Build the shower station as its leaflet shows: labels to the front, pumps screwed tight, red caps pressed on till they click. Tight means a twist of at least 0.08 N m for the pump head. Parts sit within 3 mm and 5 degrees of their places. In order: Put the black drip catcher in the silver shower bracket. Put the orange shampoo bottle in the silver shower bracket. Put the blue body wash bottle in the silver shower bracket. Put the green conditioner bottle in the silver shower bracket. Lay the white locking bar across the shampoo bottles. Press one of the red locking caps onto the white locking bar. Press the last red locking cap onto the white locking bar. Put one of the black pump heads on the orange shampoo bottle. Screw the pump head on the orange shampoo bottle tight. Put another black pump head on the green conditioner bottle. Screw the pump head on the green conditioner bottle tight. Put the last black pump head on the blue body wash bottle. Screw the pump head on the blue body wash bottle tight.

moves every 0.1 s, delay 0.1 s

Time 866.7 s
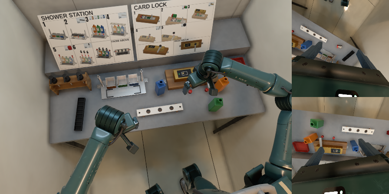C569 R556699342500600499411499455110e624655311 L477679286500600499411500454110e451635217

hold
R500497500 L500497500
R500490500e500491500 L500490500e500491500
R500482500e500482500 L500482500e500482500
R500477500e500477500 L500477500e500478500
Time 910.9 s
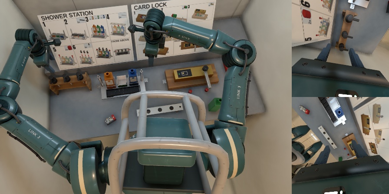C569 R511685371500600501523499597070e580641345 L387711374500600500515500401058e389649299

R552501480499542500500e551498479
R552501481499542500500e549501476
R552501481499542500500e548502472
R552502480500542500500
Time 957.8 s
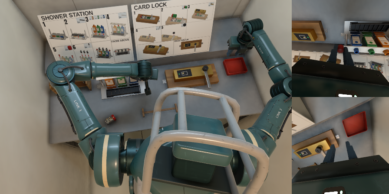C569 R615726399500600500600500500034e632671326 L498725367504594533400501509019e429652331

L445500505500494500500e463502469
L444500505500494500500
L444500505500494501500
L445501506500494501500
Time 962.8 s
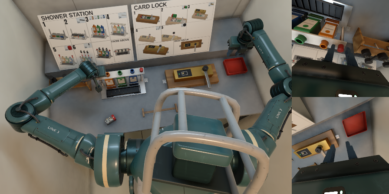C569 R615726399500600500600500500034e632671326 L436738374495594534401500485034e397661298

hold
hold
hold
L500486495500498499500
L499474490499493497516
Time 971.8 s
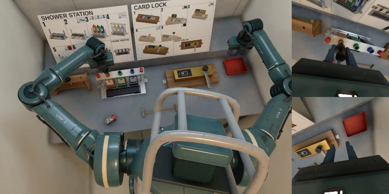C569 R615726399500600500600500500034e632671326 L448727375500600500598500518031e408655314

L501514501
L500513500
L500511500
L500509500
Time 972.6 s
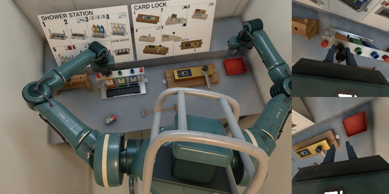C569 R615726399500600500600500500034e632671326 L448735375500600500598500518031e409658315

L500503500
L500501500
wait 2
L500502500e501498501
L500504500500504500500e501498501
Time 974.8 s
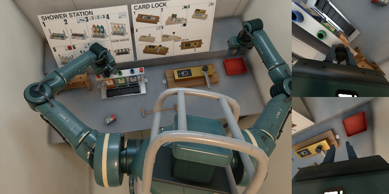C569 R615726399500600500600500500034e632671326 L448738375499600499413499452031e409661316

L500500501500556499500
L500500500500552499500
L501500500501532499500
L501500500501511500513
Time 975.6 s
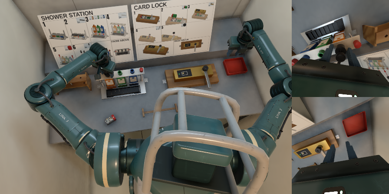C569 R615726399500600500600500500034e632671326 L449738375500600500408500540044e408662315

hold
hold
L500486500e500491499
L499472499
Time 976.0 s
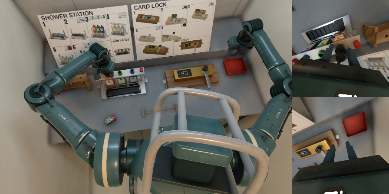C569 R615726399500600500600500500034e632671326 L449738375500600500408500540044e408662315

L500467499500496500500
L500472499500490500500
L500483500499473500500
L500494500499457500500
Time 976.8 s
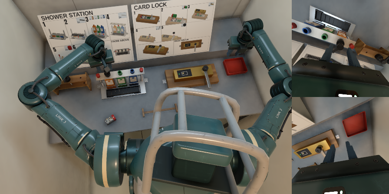C569 R615726399500600500600500500034e632671326 L449724375500600499406500465044e408655314

L500500500500448500500
L500500500499448499500e501496500
L500500500499449499500
L500500500500448500500
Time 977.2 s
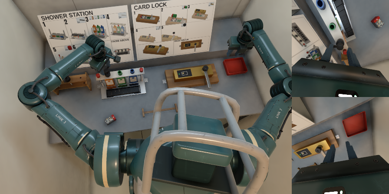C569 R615726399500600500600500500034e632672326 L449724375500600500458500409044e408655314

L500500500500448500500
L500500500500448500500e500496499
L500500500499448500500
L500500500499449500500
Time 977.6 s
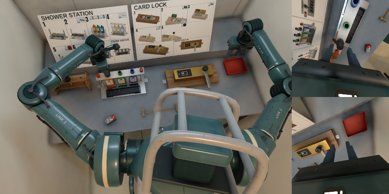C569 R615726399500600500600500500034e632672326 L448724375500600500534500406044e408654314

L500500500500449500500
L500501500500451500500e500496499
L500507500500466499500
L500514500500482500500
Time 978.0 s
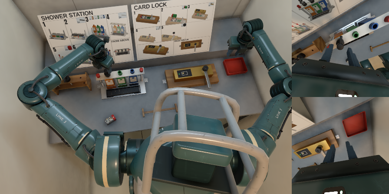C569 R615726399500600500600500500034e632671326 L449724375500600500589500455044e408653314

L499522500500493500500
L500526500
L500524500
L500518500
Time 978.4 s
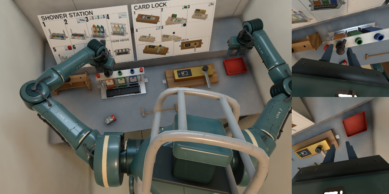C569 R615726399500600500600500500034e632671326 L448733375500600500595500470044e409656315

L501509500500500500500
hold
hold
L500500500500500500471
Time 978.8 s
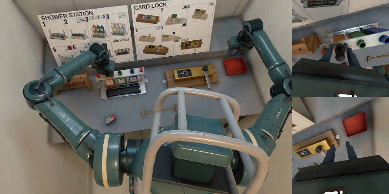C569 R615726399500600500600500500034e632671326 L449737375500600500595500470044e409658316

hold
hold
hold
hold
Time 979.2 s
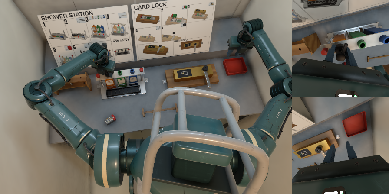C569 R615726399500600500600500500034e632671326 L449737375500600500595500470031e409658316

hold
L500501500500508500500
L500502500500518500500
L500502500500532500500
L500502500501545500500e500500500
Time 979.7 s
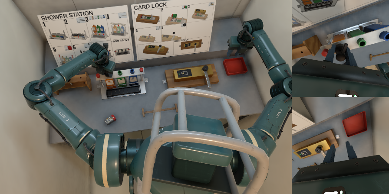C569 R615726399500600500600500500034e632671326 L449737375500600500591500458031e409658316

L500502500501551500500
L500501500501552500500
L500501501501552500500
L500501501501552500500
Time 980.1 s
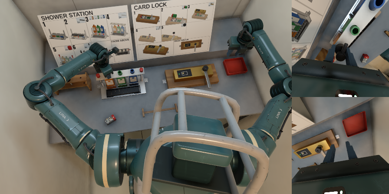C569 R615726399500600500600500500034e632671326 L448738375500600499542499409031e409659316

L500501501501552500500e500500500
L501501501501552500500
L501501500501552500500
L501501500501552499500
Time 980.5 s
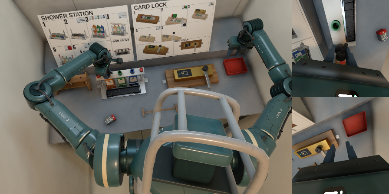C569 R615726399500600501600500500034e632671326 L448738375500600499466499406031e409659316

L501501500501552499500e500500500
L501501501501552499500
L501501501501551499500
L501501500501551499500
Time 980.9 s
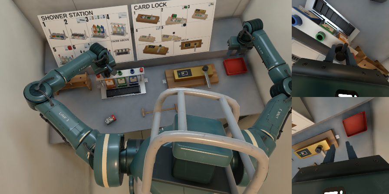C569 R615726399500600500600500500034e632672326 L448738375499600499410499457031e409659316

L501500500501552499500
L501500500500549499500e500500500
L500500500500530499500
L501500500500511499513
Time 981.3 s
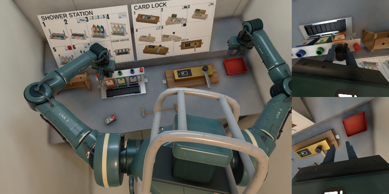C569 R615726399500600500600500500034e632672326 L448738375499600499405500531031e409660316

hold
hold
hold
hold
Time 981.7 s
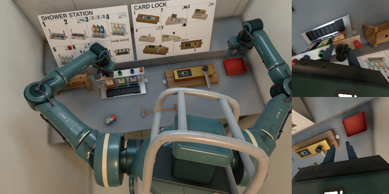C569 R615726399500600500600500500034e632672326 L449738375500600499408500540044e409660316

hold
hold
L499487500
L499473500500499500500
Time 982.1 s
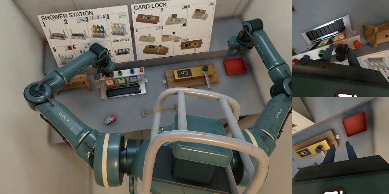C569 R615726399500600500600500500034e632672326 L449737375500600499408500540044e409660316

L500467500500496500500
L501471500500490500500
L500483500500473500500
L500495500499455500500e501494500
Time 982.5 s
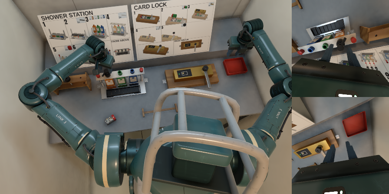C569 R615726399500600500600500500034e632672326 L449725375500600500404500528044e408656314

L500500500499447500500e501494500
L500500500499446500500
L500500500500446500500
L500500500500446500500
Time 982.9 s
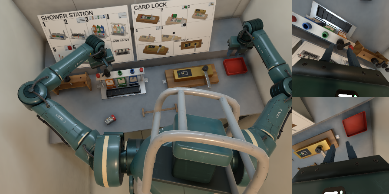C569 R615726399500600500600500500034e632671326 L449724375500600499412500452044e408654314

L500500500500446499500e500497499
L500500500499445499500
L500500500499446500500
L500501500499446500500
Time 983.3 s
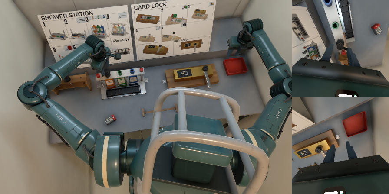C569 R615726399500600500600500500034e632672326 L449724375500600499474500403044e408654314

L500501500500446500500e501495500
L500500500500446500500
L500499500500446500500
L500500500499445500500
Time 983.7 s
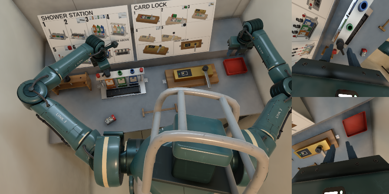C569 R615726399500600500600500500034e632671326 L449724375500600500552500415044e409652314

L500500500500445500500e501496500
L500500500500446500500
L500500500500446499500
L500500500499446499500e501496500
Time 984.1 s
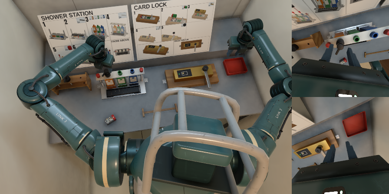C569 R615726399500600500600500500034e632671326 L449724375500600500598500480044e409651314

L500500500499446500500
L500500500500446500500
L500500500500446500500
L500500500499446500500e502495501
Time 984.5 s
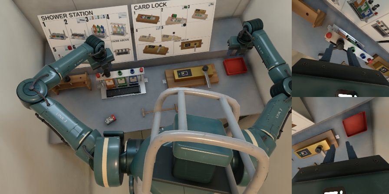C569 R615726399500600500600500500034e632671326 L448724375500600500582500557044e409650314

L500500500499446500500
L500500500500446500500
L500500500500446500500
L500500500499446499500e499504500
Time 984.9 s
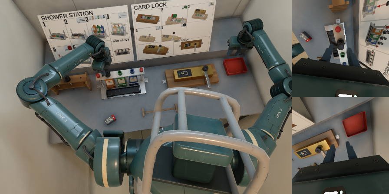C569 R615726399500600500600500500034e632671326 L448724375500600500515500599044e410649314

L500500500499446499500
L500501500499448500500
L500507500500464500500
L500514500500482500500
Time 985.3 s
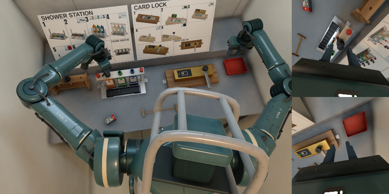C569 R615726399500600500600500500034e632671326 L449725375500600500442500582044e410649314

L500522499500493500500
L500526500
L500524500
L500517500
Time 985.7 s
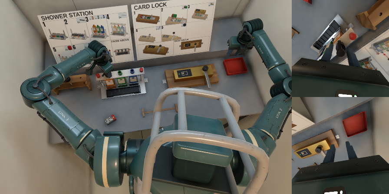C569 R615726399500600500600500500034e632671326 L448734375500600500434500576044e410652316

L500509500
hold
hold
L500500500500500500484
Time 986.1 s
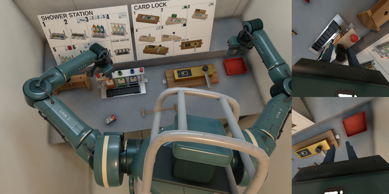C569 R615726399500600500600500500034e632671326 L448738375500600500435500576044e410654317

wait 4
L500500500500500500495
hold
hold
L500501500500508500500
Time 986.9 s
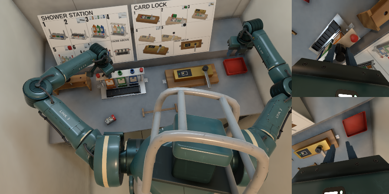C569 R615726399500600500600500500034e632671326 L448738375500600500435500576031e410654317

L500503500500518500500
L500503500500533500500e501500501
L500503500500547500500
L500503500501553500500
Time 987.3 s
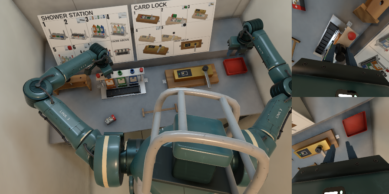C569 R615726399500600501600500500034e632671326 L448738375500600500457500590031e411654317

L500503500501554500500
L500503500501555500500e500501500
L500503500501555500500
L501502500501554500500
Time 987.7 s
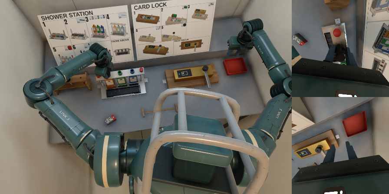C569 R615726399500600500600500500034e632671326 L448738375500600499535500594031e410655317

L500502500501554500500
L500502500501555500500
L500502500501555500500
L500502500501555500500e499501499
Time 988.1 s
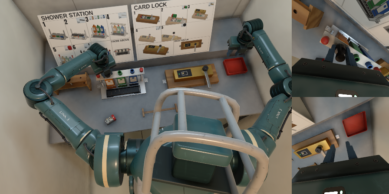C569 R615726399500600500600500500034e632672326 L448738375500600499592500539031e410657317

L500502500500554500500
L501502500500554500500
L500502500500555500500
L500502499501555499500e499500499
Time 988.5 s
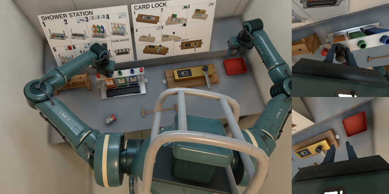C569 R615726399500600500600500500034e632672326 L449738375499600499592500461031e410658317

L500502500501554499500
L500501500500554500500
L500501500500555500500
L500501500501554500500
